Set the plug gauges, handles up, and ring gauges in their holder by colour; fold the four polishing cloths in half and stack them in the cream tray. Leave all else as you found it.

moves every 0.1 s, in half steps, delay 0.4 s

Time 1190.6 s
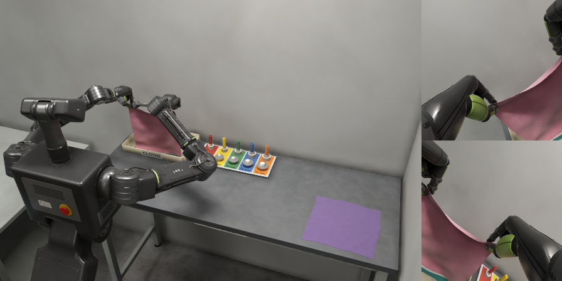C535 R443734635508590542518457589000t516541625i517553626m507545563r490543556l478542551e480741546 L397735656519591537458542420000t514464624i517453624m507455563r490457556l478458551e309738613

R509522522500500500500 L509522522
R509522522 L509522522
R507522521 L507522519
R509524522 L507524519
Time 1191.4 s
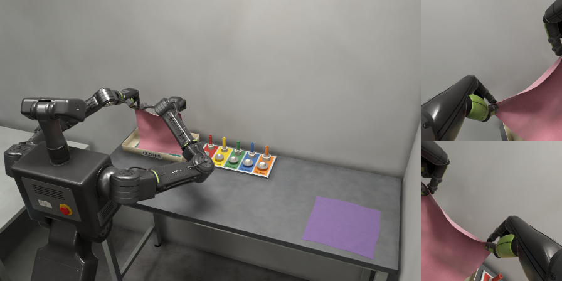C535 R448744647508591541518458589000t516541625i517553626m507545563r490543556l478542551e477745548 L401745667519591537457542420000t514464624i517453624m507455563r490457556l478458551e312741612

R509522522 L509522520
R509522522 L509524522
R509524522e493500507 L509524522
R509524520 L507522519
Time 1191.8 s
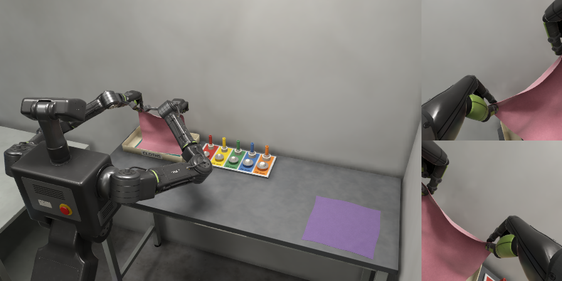C535 R450750652508591541518458589000t516541625i517553626m507545563r490543556l478542551e475747548 L403751673519591537457542420000t514464624i517453624m507455563r490457556l478458551e314743612

R507520517 L507522517
R504520515 L506522515
R503518509 L503518509
R501516504 L501514504
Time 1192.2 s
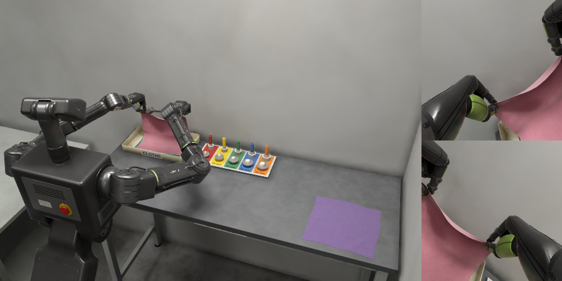C535 R452755658508591541518458589000t516541625i517553626m507545563r490543556l478542551e473748550 L405756678519591537457542420000t514464624i517453624m507455563r490457556l478458551e317744611

R500510502 L500510500
R500506500 L500506500
R500504498 L500504500
hold
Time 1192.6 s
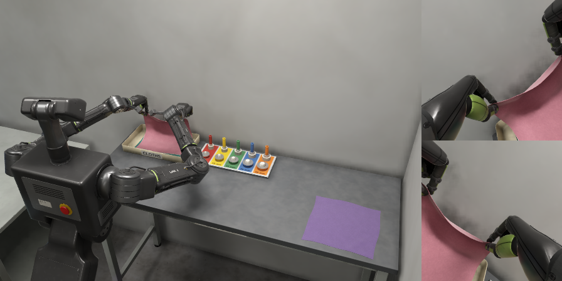C535 R453760661508591541518458589000t516541625i517553626m507545563r490543556l478542551e472749551 L406762681519591538457542420000t514464624i517453624m507455563r490457556l478458551e319746611

hold
hold
R499500496 L497500495
R497504491 L495504491498498500500
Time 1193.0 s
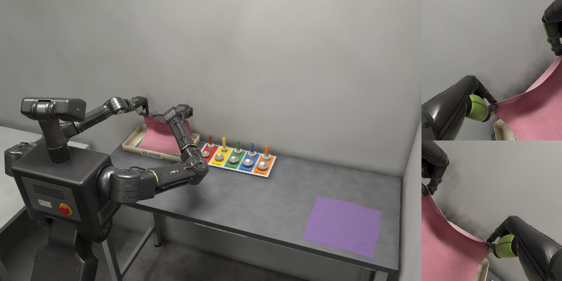C535 R453762661508591541518458589000t516541625i517553626m507545563r490543556l478542551e471750551 L406763682519591538457542420000t514464624i517453624m507455563r490457556l478458551e319747610

R496508487498500500500 L496508487
R496510485 L497510483498500500500
R495514483498500500500 L495514481498500502500
R495518479496500499500 L493518479496500501500
R494522477496500501500 L492520476496500501500
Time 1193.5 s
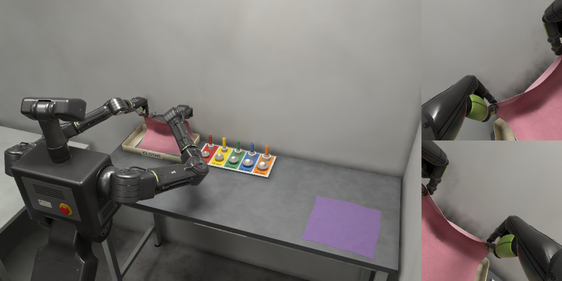C535 R453763661508591541518458589000t516541625i517553626m507545563r490543556l478542551e472751550 L406764680519591537458542419000t514464624i517453624m507455563r490457556l478458551e319748610

R494522477496500501500 L492522476496500501500
R494522477496500501500 L492524474495500503500
R494524477494500501500 L492524474
R494524477494500501500 L492524474496500501500e488506498
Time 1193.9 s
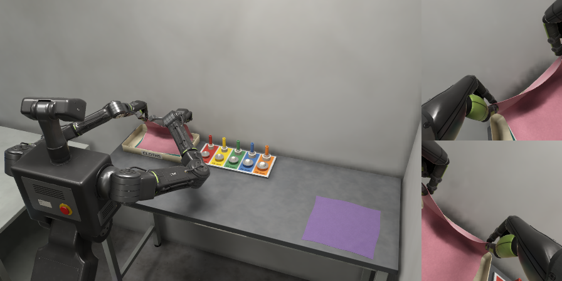C535 R452767657508592539518460590000t516541625i517553626m507545563r490543556l478542551e473754547 L405768676519592535458540418000t514464624i517453624m507455563r490457556l478458551e316751609

R492524476496500501500 L492524474495500503500e490506498
R492522476496500501500 L492520474495500503500
R492520476494500501500 L492520472493500503500
R492520474494500501500 L490520472493500503500
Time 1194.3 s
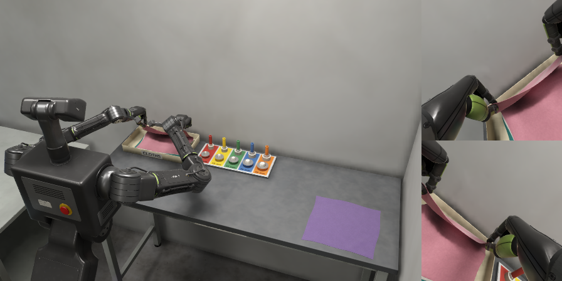C535 R451772653507593536519463591000t515541625i517553626m507545563r490543556l478542551e474756545 L404773672517593533457537418000t514464624i517453624m507455563r490457556l478458551e315753608

R492520474494500501500 L490520472493500503500
R492518476494500501500 L492518474495500503500
R491516478494500501500e505500493 L492516476495500503500
R493512481494500501500 L493514481495500503500
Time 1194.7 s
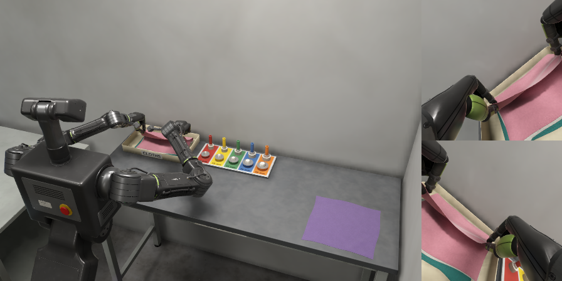C535 R449777648507594532519467592000t515541625i517553626m507545563r490543556l478542551e475758542 L402778666515594529457533416000t514464624i517453624m507455563r490457556l478458551e312755607

R496508485 L494510485496500501500
R496508489496500501500 L496506489
R497504491 L495502491498500502500
L497500493
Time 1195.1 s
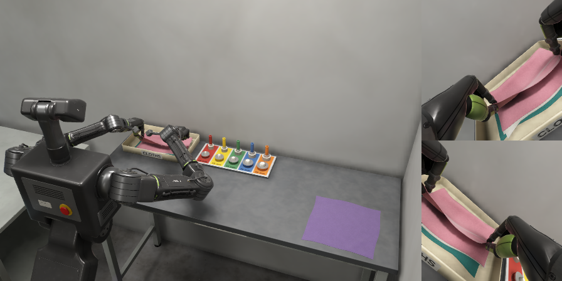C535 R448782642506596528519472594000t515541625i517553626m507545563r490543556l478542551e476760539 L400783660513596525456528415000t514464624i517453624m507455563r490457556l478458551e310758606

R499500496 L499500496
hold
hold
hold
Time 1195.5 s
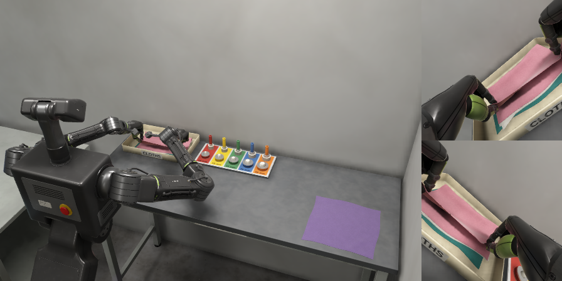C535 R447784640505597525520474595000t513541625i518551626m507545563r490543556l478542551e476760539 L399785658512597523456526414000t514464624i517453624m507455563r490457556l478458551e310758605

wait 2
R499496496t504514495i501489495m500500501r499500501 L498496498t502487496i502511495m500500501r500500501
Rt503502498i499500499m500499505r499500503l500499501 L497496495t501496498i500498499m500501505r500500503l501502502
R499496494t503489499i498514500m500498508r500498508l500499504 L497496493t500507500i498484501m500501509r500502508l501502505
R499498494t503484500i498518500m500500506r500499506l501498505 L497498493t501512500i498480501m500499507r500501506l501502507
R497498493t502484500i498517500m500500503 L497498493t500513501i498480501m500500503l500501506
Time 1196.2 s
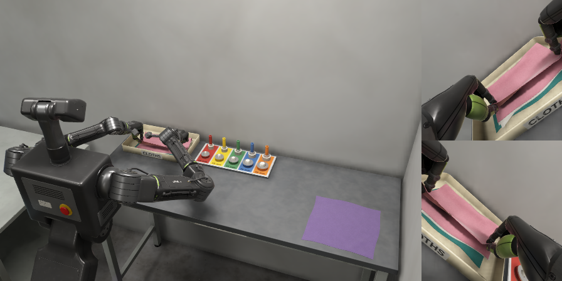C535 R447784640505597525520474595000t513541625i518550625m507545563r490543556l478542551e476760538 L399785658512597523456526414000t514464624i517453624m507455563r490457556l478458551e310758605

R497496493t500492500i499508500m500500502r500500502l500500502 L497496493t500507500i499491500m500500502r500500502
R497496493t500498500m500500502r500500502l500500502 L497496493t500502500r500500502
R497496493m500500502 L497496493m499500502
R495492493m500500502r500500501l500500502 L497492493r500501502
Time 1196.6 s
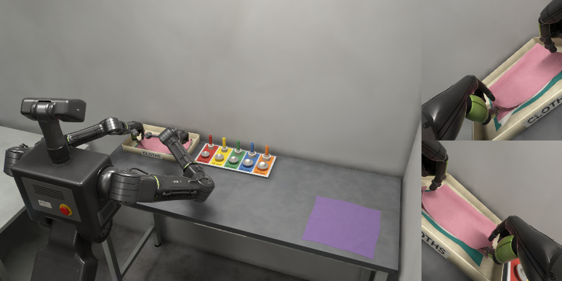C535 R447784639505597525520474595010t515529624i516564625m507544570r490541563l478540555e477760538 L399785657512597523456526414011t515472624i516436625m507455571r490459563l479461557e309758605

R495484491r500499501 L495484491m500500502
R494478487 L494478487
R493474481498500500500 L491474480498500502500
R490472472492500501500l501499501 L489474472493502503500
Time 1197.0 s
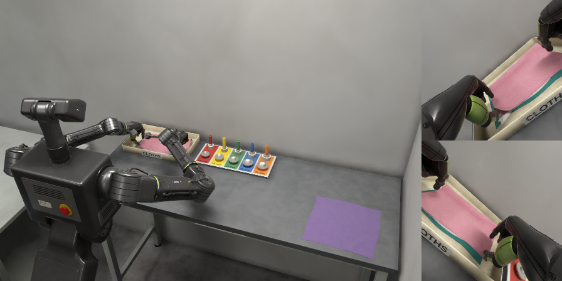C535 R446784638505597525520474595017t515524624i515569625m507544573r490541565l478540558e477760537 L398785656512597523456526414018t515476624i515431625m506456573r490459565l479461559e309759605

R486474465488500502500 L486476463489502506500
R481476458483500503500 L483478457484500510500e498478510
R481478454481500505500 L481478454482500509500
R485480459481500505500 L485482459485500508500
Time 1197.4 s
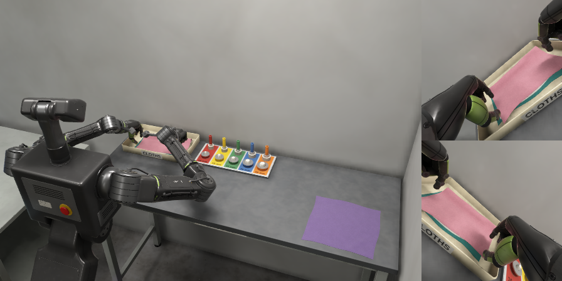C535 R445779633505597523520477595017t515525624i515569625m507543574r490540566l478540559e478759537 L397780652511597520455523414017t515476624i515431625m507456574r490460566l479461559e307757606

R487484467485500504500 L487486467487502508500
R490488476489500502500 L490490476491502507500
R493492483492500501500 L493492483493500503500
R494494489 L496494489496500501500
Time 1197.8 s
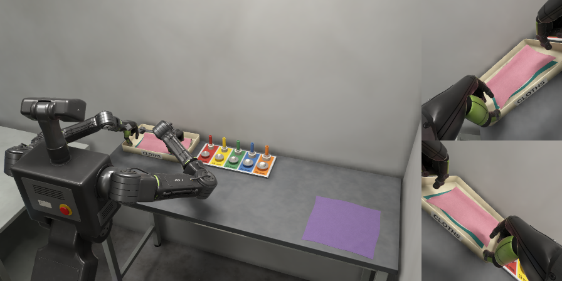C535 R442775625503599512520488597017t515525624i515569625m507543574r490540566l479539559e479756538 L393776643506599510454512412017t515476624i515431625m507456574r490460566l479461559e306754607

L497496493498500502500
hold
hold
hold
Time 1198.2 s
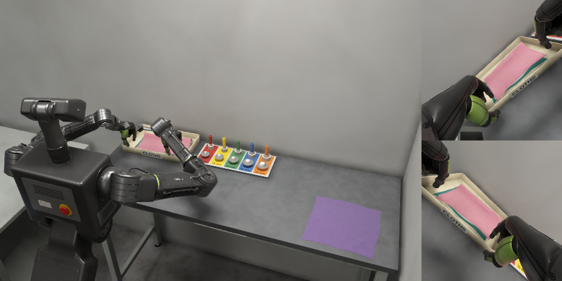C535 R440773620501600504520496598017t515525624i515569625m507543574r490540566l479539559e479755539 L392775638503600504453504412017t515476624i515431625m507456574r490460566l479461559e307752608

B500498499
B500494497
R501498496500500502500 B499487494
B498479490
B497472486
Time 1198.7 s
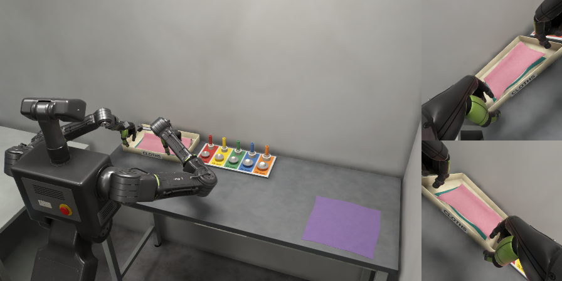C535 R440773620501600504520496598017t515525624i515569625m507543574r490540566l479539559e479754539 L391775638502600503453504412017t515476624i515431625m507456574r490460566l479461559e307752608

B497466483
B497459480
B496454477
B495449475
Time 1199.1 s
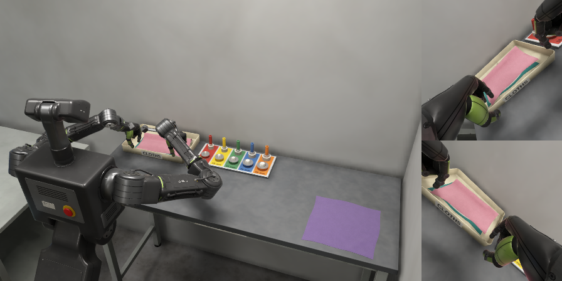C535 R448773615501600504523496597017t515525624i515569625m507543574r490540566l479539559e485754534 L400775635502600503451504413017t515476624i515431625m507456574r490460566l479461559e313752607

B495445473
R501496496 B494442471
B494439469
B494436468
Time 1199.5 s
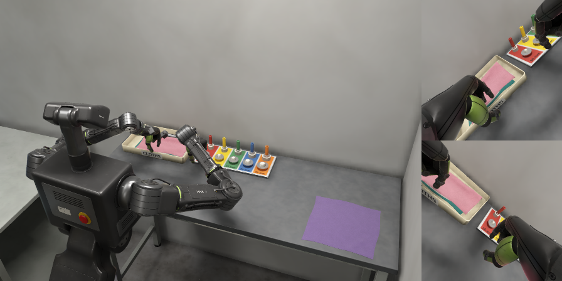C535 R475773599501600503530496595017t515525624i515569625m507543574r490540566l479539559e507754514 L429775622502600503445504417017t515476624i515431625m507456574r490460566l479461559e342752600

B493434467
B493433466
B493434467
B493435468
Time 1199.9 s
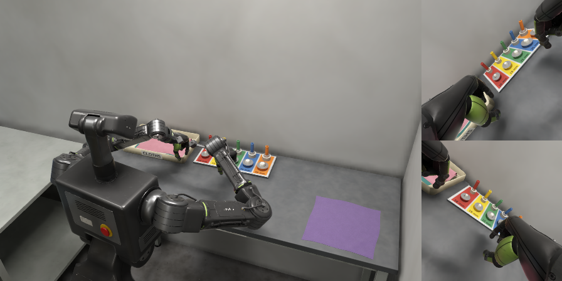C535 R507773577501600504539496592017t515525624i515569625m507543574r490540566l479539559e531754489 L463775603503600502437504422017t515476624i515431625m507456574r490460566l479461559e375752590

B494436468
B494438469
B494441471
B495445473
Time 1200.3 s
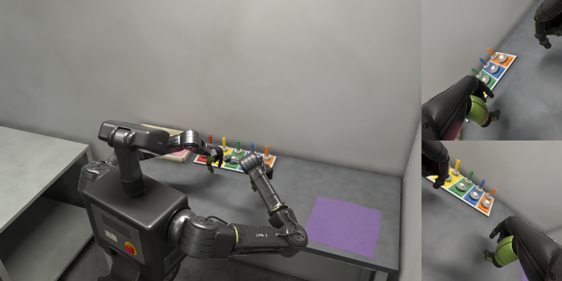C535 R540773548501600504548496588017t515525624i515569625m507543574r490540566l479539559e555754459 L499775579503600502430503429017t515476624i515431625m507456574r490460566l479461559e409752575

B496450475
B496454477
B496460480
B497466483
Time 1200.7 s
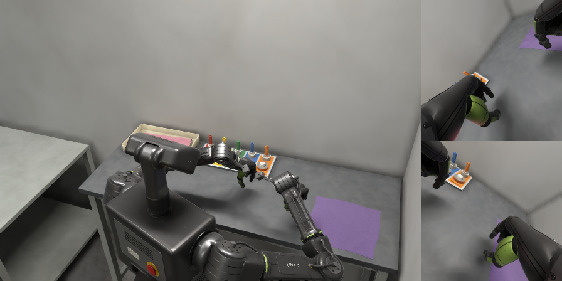C535 R563773524502600503555496584017t515525624i515569625m507543574r490540566l479539559e569754437 L525775558503600502424503435017t515476624i515431625m507456574r490460566l479461559e432752563

B498473486
B498480490
B499487493
B499493497
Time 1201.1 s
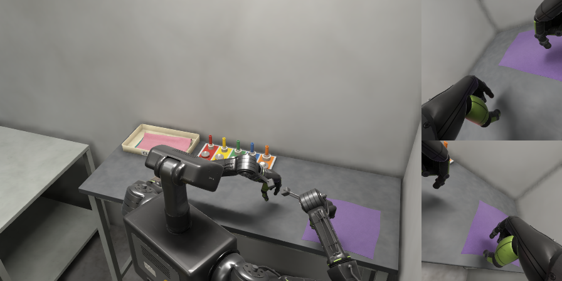C535 R581773502502600503560496580017t515525624i515569625m507543574r490540566l479539559e582754414 L546775538503600502420503440017t515476624i515431625m507456574r490460566l479461559e454752549

hold
hold
hold
hold
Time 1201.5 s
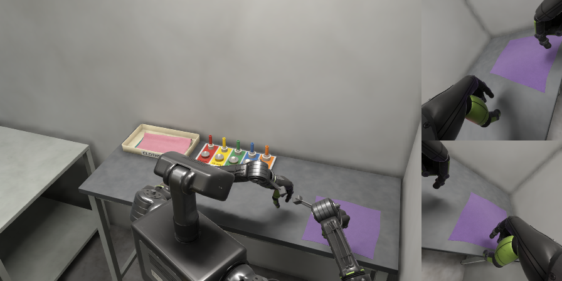C535 R588773492502600503562496578017t515525624i515569625m507543574r490540566l479539559e587754403 L554774530503600502418504442017t515476624i515431625m507456574r490460566l479461559e464752542

R507500497500498500500 L503500494500498500500
R515502496498498502500 L508502489500498502500
R523506498498496502500 L515506484497496504500
R531508497498494502500 L519508481497494504500
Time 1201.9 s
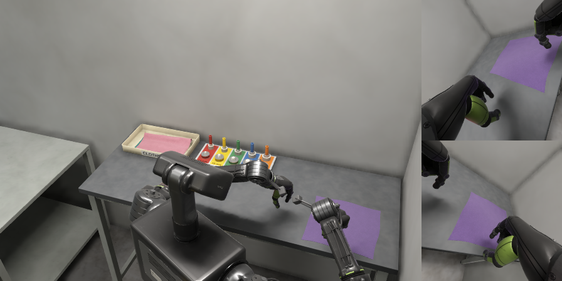C535 R588773493502600503562496578017t515525624i515569625m507543574r490540566l479539559e587754402 L553775530503600502419504442017t515476624i515431625m507456574r490460566l479461559e464752541

R539512494495492503500 L524510478495492505500
R545512495493492505500 L529512474495492505500
R551512496493492505500 L532514469495490505500
R556514495493490503500 L534516467495490507500
